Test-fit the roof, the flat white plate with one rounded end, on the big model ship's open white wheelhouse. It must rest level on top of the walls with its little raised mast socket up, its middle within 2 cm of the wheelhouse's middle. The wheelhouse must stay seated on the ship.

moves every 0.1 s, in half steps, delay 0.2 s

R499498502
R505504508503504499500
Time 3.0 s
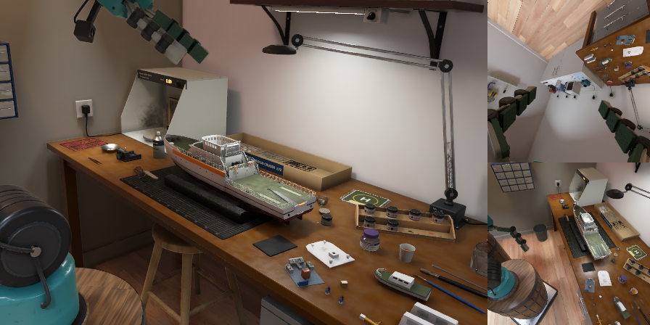C519 R478516407577561483515509598116

R511514516509510501500
R521526527515516502500
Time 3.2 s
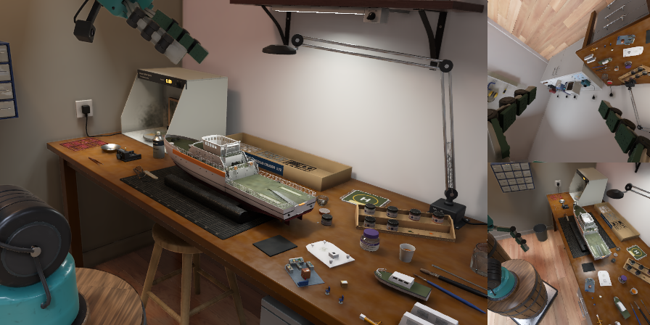C519 R478516407577561483515509598116

R530538536520522502500
R537544543523526504500
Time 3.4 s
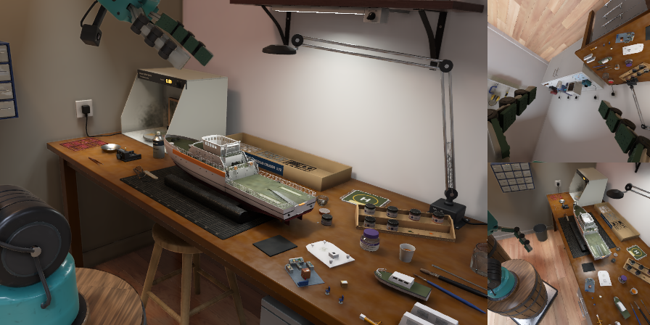C519 R480518409576562482520505598116

R538546546526528504500
R538548546526528504500
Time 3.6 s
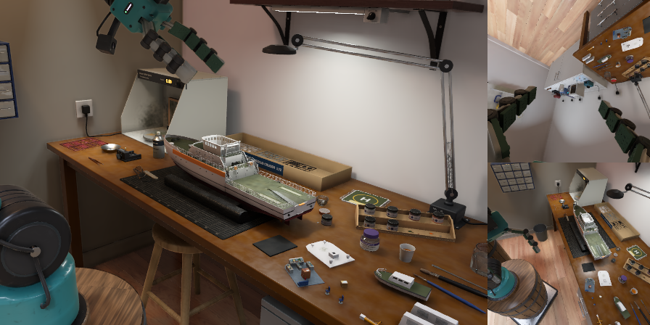C519 R483523413574564480528498596116

R540550547526526504500
R540548547524526503500
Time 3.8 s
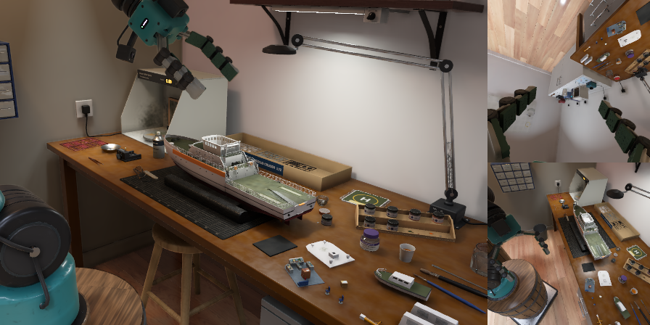C519 R488528418571567478539489592116

R540548547523528504500
R540550547525528505500
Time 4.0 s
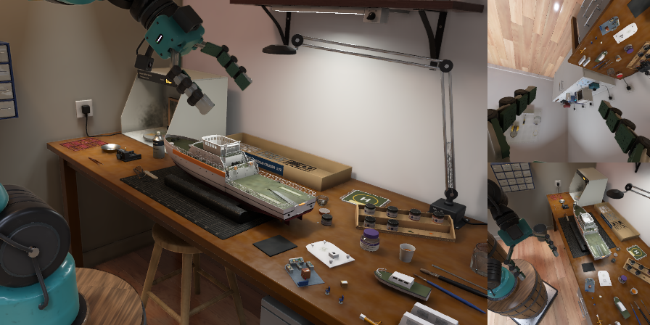C519 R492534423568570478548481586116

R541552548526526504500
R541552548526526504500
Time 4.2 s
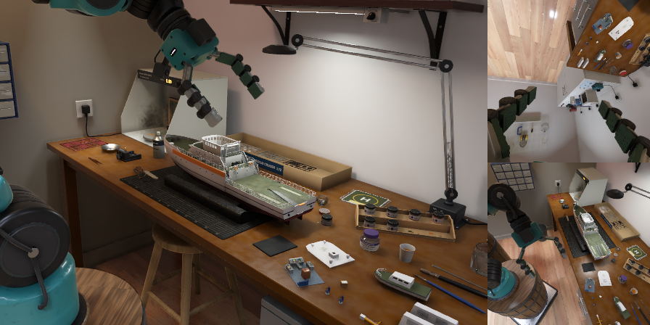C519 R497539428564573477557475578116

R541552548526526504500
R541552548526528504500
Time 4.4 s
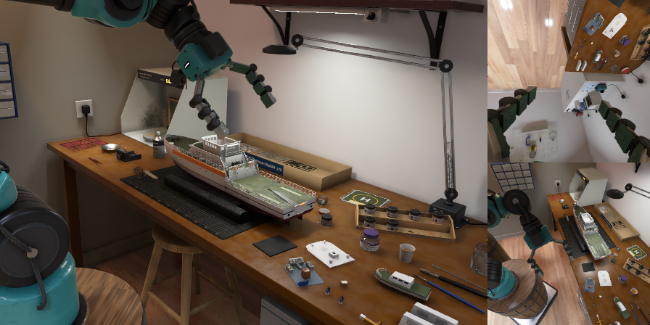C519 R501545433561576477564469570116

R541552548526528504500
R541552548526526504500
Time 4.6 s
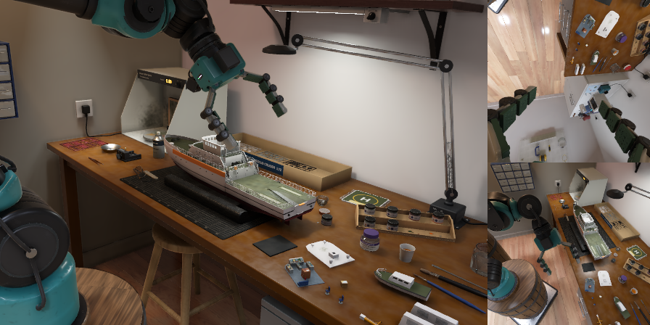C519 R506551438558578478571463560116

R540552547526526504460
R541552545526526504460
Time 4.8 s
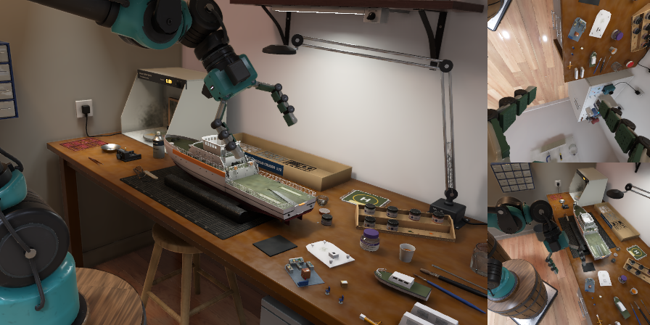C519 R510557443555581480578459548116

R541552545524528503460
R541552545524528503500
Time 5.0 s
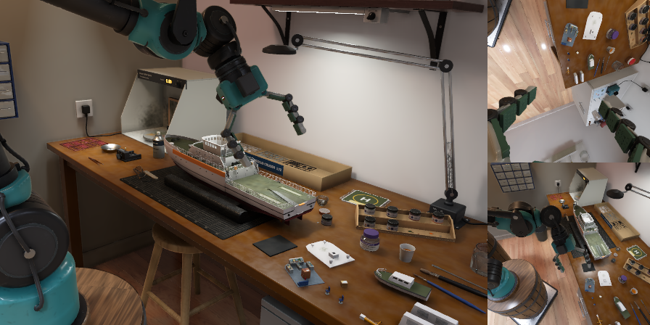C519 R515563448552583482582456536116

R541554545526526504460
R542554543526526504460
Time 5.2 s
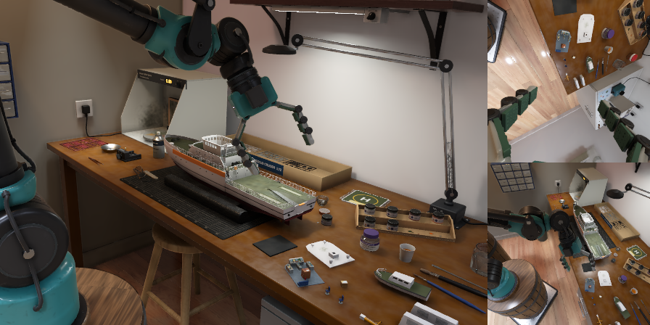C519 R519569453550585484586454523110

R540552542526528504460
R538552541526528504460
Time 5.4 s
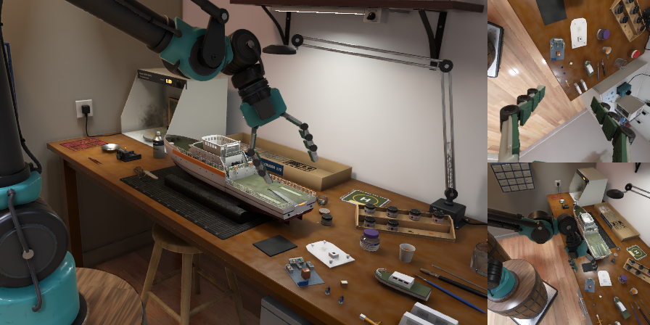C519 R524575457547587488588454510084

R537552540526526504472
R538552539524526503500
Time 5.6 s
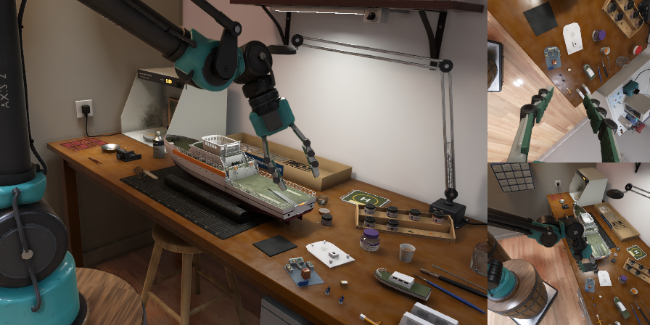C519 R528581462545589491589455496055

R538550539524528503500
R536550538526528504500
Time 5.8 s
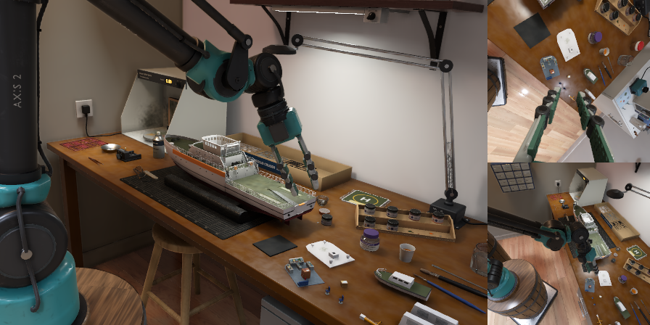C519 R532587466543590495589457484034

R535550535526526504500
R534548532526526504500
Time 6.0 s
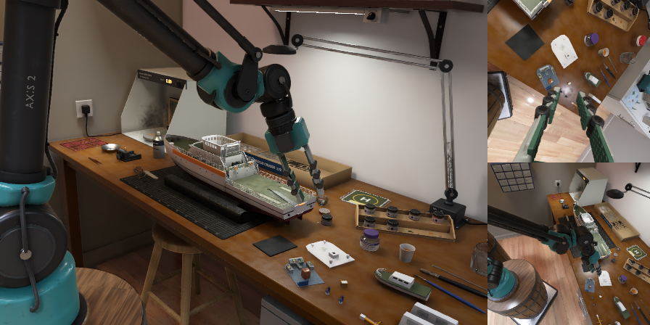C519 R537593470542591498587460470034

R534548532526528504500
R533548531524528503500
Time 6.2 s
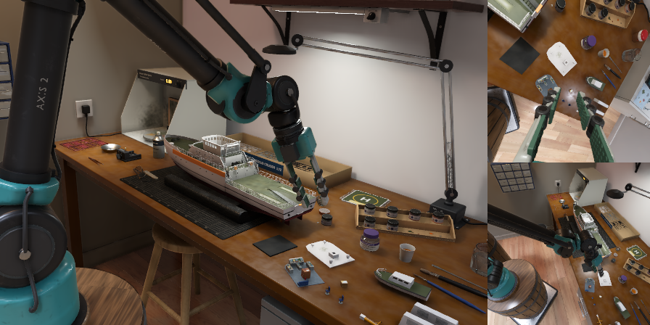C519 R541598474541591503584464458034

R531546530524528503500
R529546526526528504500
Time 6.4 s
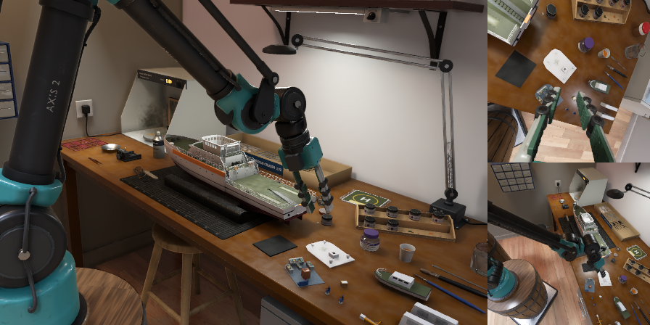C519 R544604478540591507579470447034

R528546523527528502500
R529544522525526501500
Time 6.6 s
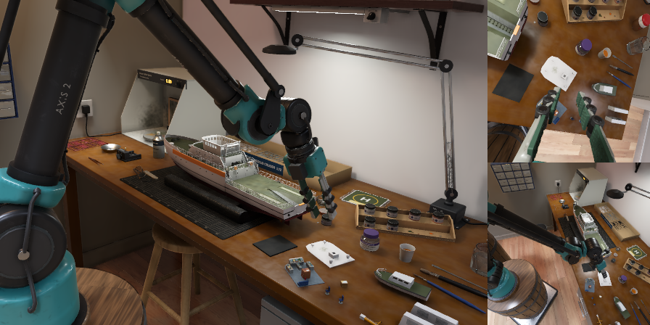C519 R548609481540591511573476436034

R527542521524526503500
R523538516523526504500
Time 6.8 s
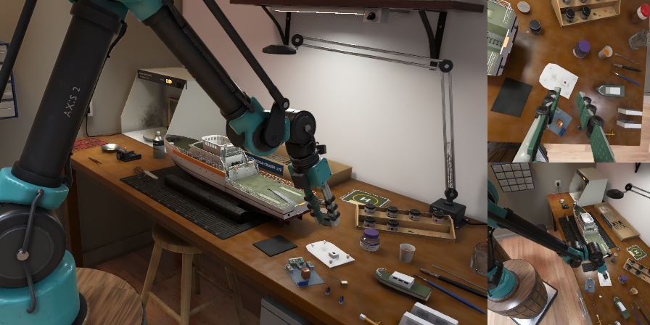C519 R551615484541590515566483427034

R518532513520522502500
R513522510515516502500
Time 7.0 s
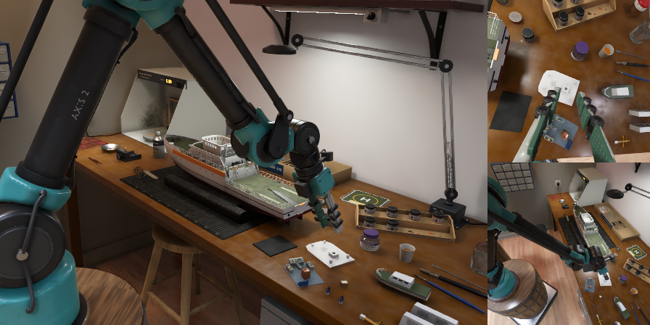C519 R554619486541589519559490420034

R509514505511512502500
R504508500506508501500
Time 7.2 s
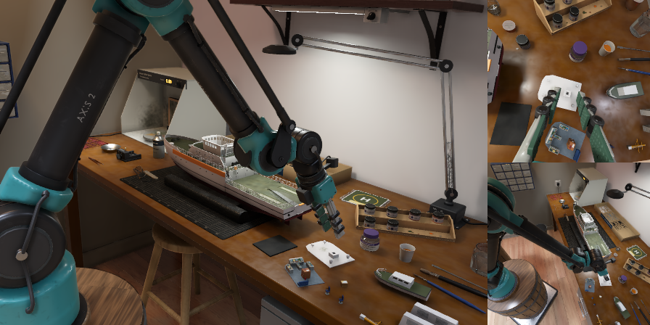C519 R556623487542588522553496415034

hold
hold
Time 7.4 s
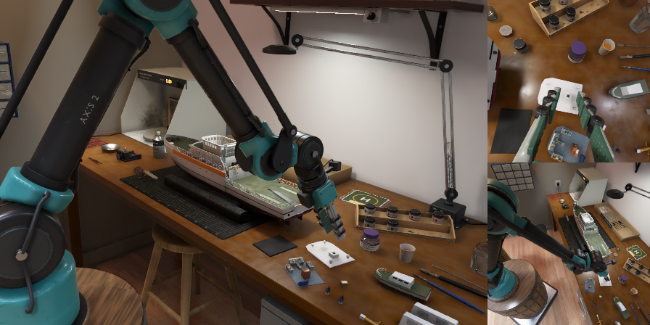C519 R557625488542588523549499413034

hold
hold
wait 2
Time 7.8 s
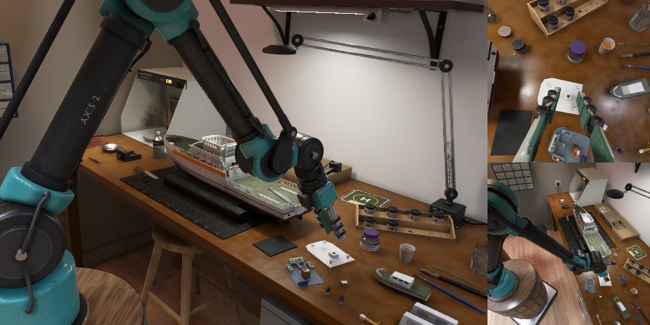C519 R557625488542588523549500413034

R498494499
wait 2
R498498499
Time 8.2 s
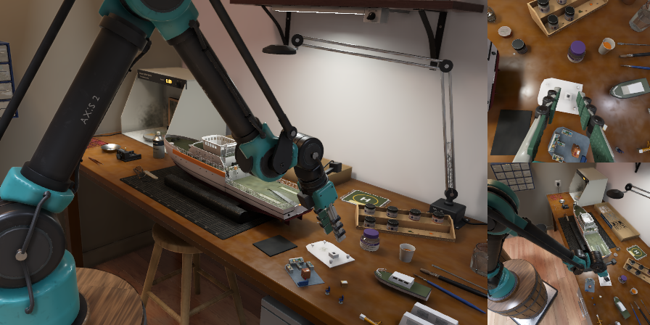C519 R557625488542588523549500413034

R499506497
R500516496
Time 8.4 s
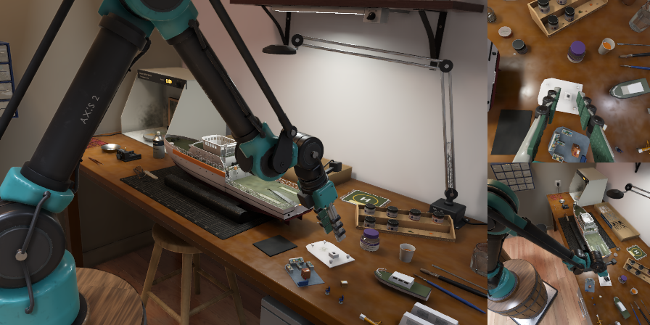C519 R557625488542588523549500413034

R503528495
R504536498501498498500
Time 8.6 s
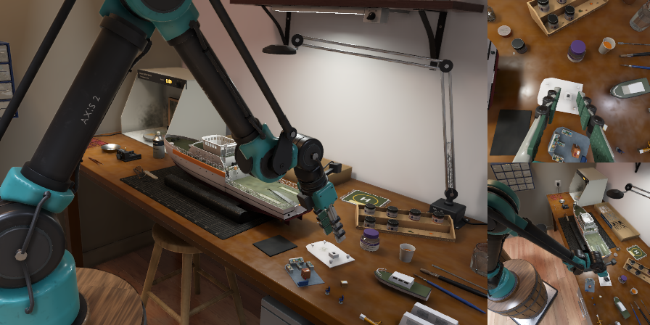C519 R557626487542588523549500413034

R503534499
R503528499
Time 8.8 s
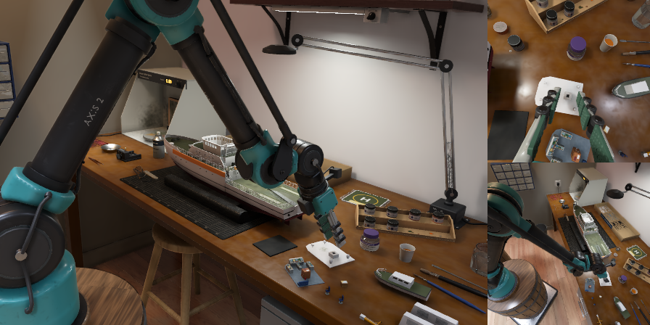C519 R557630487543587524549500413034

R503520499
R502514501
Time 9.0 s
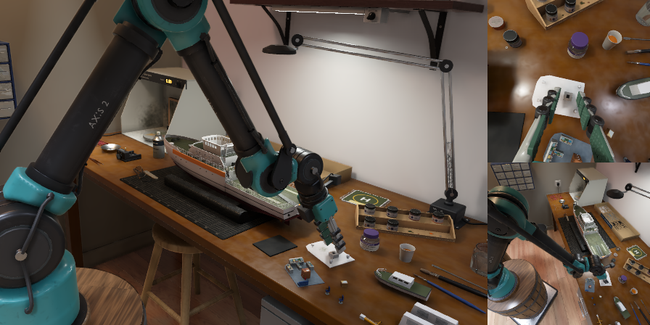C519 R558633487543587524549500413034

hold
R498500499
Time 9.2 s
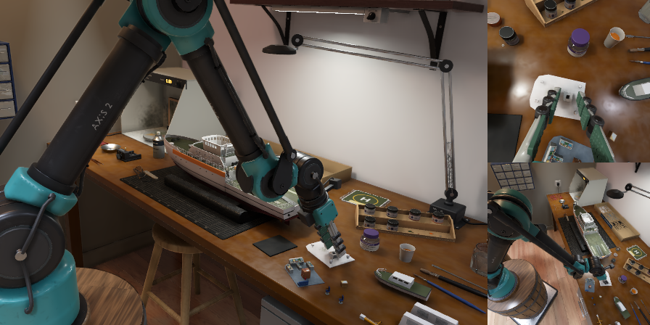C519 R558636487543587524549500413034

hold
hold
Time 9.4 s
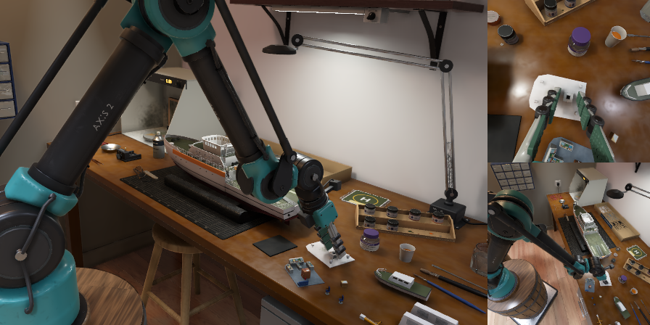C519 R558636487543587524549500413034

hold
R502498501
R503500502500500500480
R502500501
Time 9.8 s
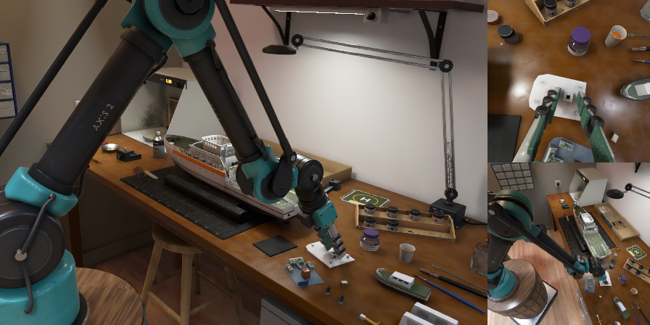C519 R558637487543587524549500413034

hold
hold
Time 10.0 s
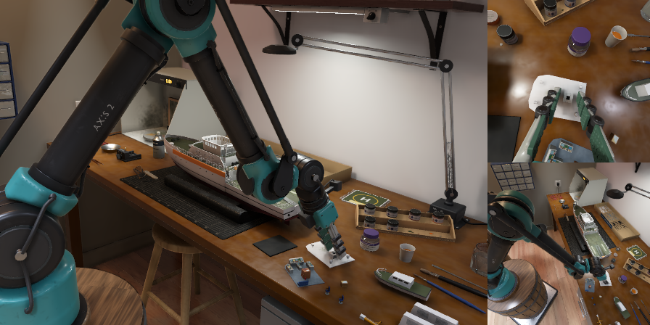C519 R559637488543587524549500413034

hold
hold
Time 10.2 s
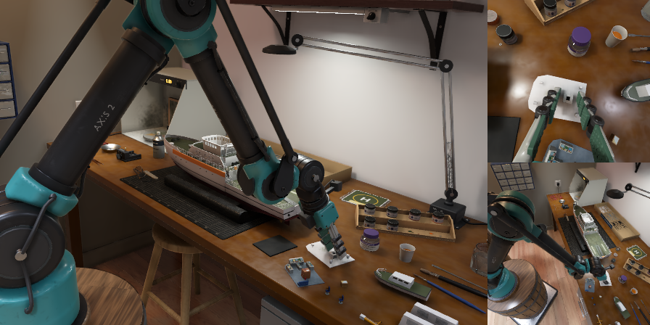C519 R559637488543587524549500413034

hold
hold
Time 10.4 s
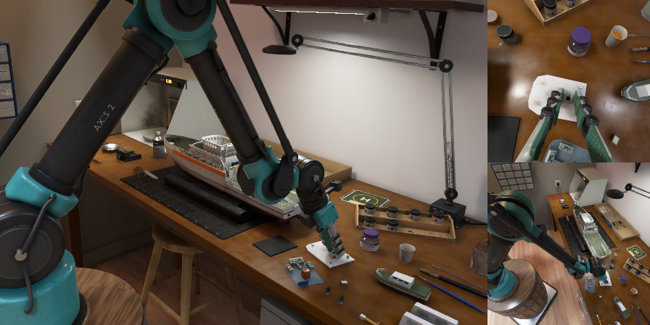C519 R559637488543587524549500413018

R498498499500500500496
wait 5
R499482497
R498466499500498500500
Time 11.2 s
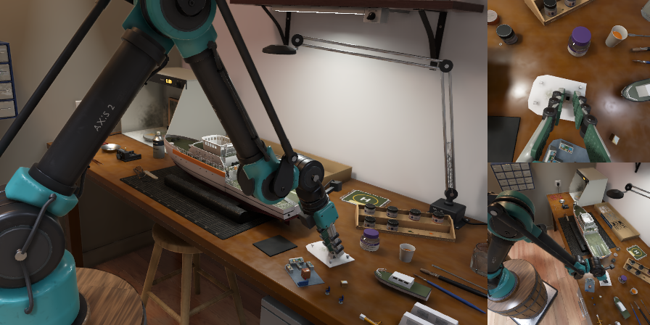C519 R559637488543587524549500413018

R496448500
R491432504501498498500
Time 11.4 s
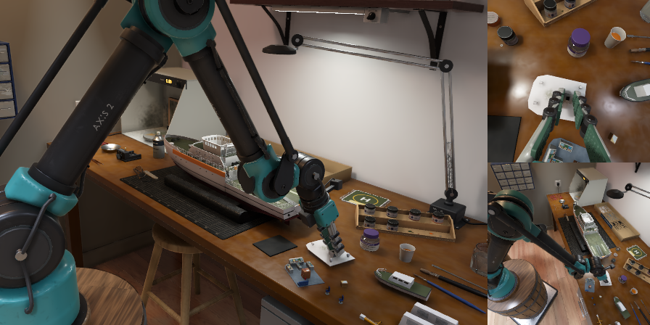C519 R559635488542587524549500413018

R483416509501496498500
R475404515
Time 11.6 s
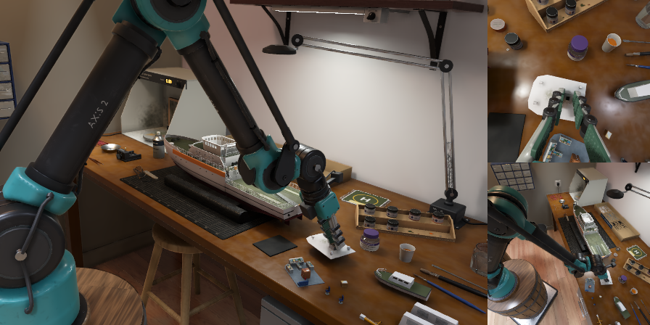C519 R558629488542587524550500414018

R468400518500496500500
R462400521501494498500
